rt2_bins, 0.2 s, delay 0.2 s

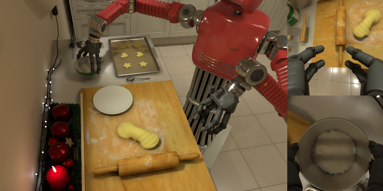R 510 -586 85, 34 -11 -93, -30 -95 0, 126, tips 19 -80 143, 18 75 145, -18 75 144, -18 -80 141. L 638 118 249, 53 -24 -81, -69 -69 -24, 46, tips 18 31 147, 18 -31 147, -18 -31 147, -18 31 147. Camera 1186 182 899, -60 -35 -72, -55 83 6

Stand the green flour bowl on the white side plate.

0 128 129 133 128 128 128 4 128 128 128 128 128 128 128 128 128 128 128 128 128 128 128 128 128 128 162 128 128 128 128 128 128 128 128 128 128 128 128
